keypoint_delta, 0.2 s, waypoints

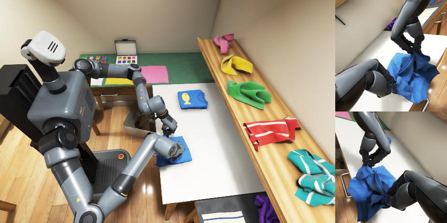R 61 809 377, -18 98 -4, 79 17 59, 0, tips 16 36 124, 24 51 125, 6 51 126, -13 48 121. L 36 813 505, -19 98 -3, -96 -18 24, 0, tips 17 -39 124, 24 -51 125, 6 -50 126, -13 -47 121. Base. Camera 1721, 4 77 64, 100 -5 0

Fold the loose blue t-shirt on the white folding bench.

R504482499512502505513500505t507541478i498476488m500485491r500501500 L504482501513502502513500502t506461478i498525487m500514492r500500500
